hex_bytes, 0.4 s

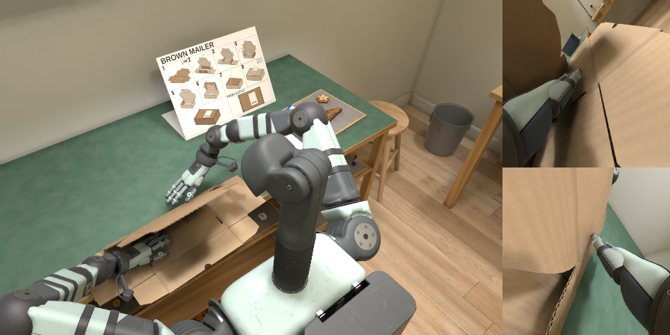R -157 923 830, 2 100 1, -83 2 -55, 25, tips 50 87 59, 22 120 81, 3 129 86, -15 122 82. L -271 986 622, 14 96 22, -56 26 -78, 26, tips 47 -87 63, 23 -121 80, 4 -130 84, -15 -122 82. Base. Camera 1753, 1 70 72, 100 -1 0

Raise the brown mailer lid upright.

95F7FD88092B80E8A5AC67E8804814800800800800800800800800800800800800800800800DD88008008007FA80380F7FC80B81380780D807800800800
